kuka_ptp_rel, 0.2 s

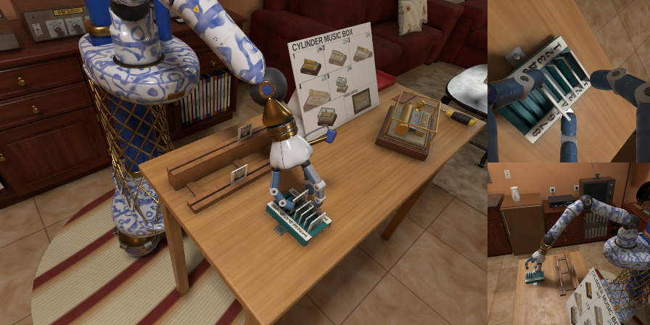R joints 15 60 33 78 -62 22 110, 754 71 82, 55 10 -83, 42 -89 17, 54, tips 0 -36 146, 28 16 146, -31 18 146. Torso joints 537. Base. Camera 977 -313 555, -56 49 -67, 61 79 7

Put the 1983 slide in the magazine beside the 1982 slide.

PTP_REL {A1 -0.29, A2 -0.11, A3 -0.50, A4 0.02, A5 0.58, A6 -0.29, A7 -0.24}
GRIP(38.5)
